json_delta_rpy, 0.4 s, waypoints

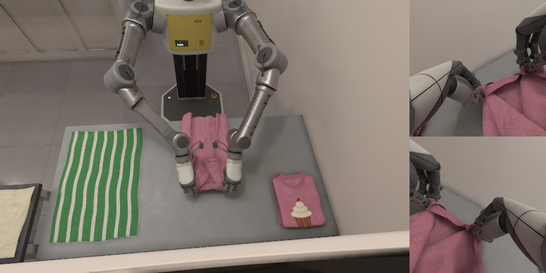R 860 -19 845, 28 16 -95, 96 1 29, 0, tips 18 48 132, 23 63 137, 6 59 135, -11 53 131. L 860 123 846, 29 -15 -95, -96 0 -29, 0, tips 19 -50 131, 23 -65 136, 6 -61 135, -11 -56 131. Base. Camera 1099 -16 1844, -44 6 -89, 7 100 3

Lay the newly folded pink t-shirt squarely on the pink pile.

{"right": {"position": {"x": 3.8, "y": -0.3, "z": -6.5}, "rotation": {"roll": 0.0, "pitch": -0.2, "yaw": -0.1}, "thumb": {"thumb_x": 2.9, "thumb_y": 27.3, "thumb_z": -14.5}, "index": {"index_x": -1.7, "index_y": -24.7, "index_z": -11.1}, "middle": {"middle_x": -0.9, "middle_y": -10.1, "middle_z": -5.4}, "ring": {"ring_x": 0.0, "ring_y": 0.9, "ring_z": 0.0}}, "left": {"position": {"x": 4.9, "y": 0.8, "z": -6.6}, "rotation": {"roll": 0.0, "pitch": 0.2, "yaw": 0.0}, "thumb": {"thumb_x": 2.0, "thumb_y": -23.8, "thumb_z": -12.2}, "index": {"index_x": -1.0, "index_y": 21.8, "index_z": -9.4}, "middle": {"middle_x": 0.5, "middle_y": 9.6, "middle_z": -5.0}, "ring": {"ring_x": 0.0, "ring_y": -0.7, "ring_z": 0.0}}, "base": {"forward": -0.2, "left": 0.0, "turn_left": 0.0}}
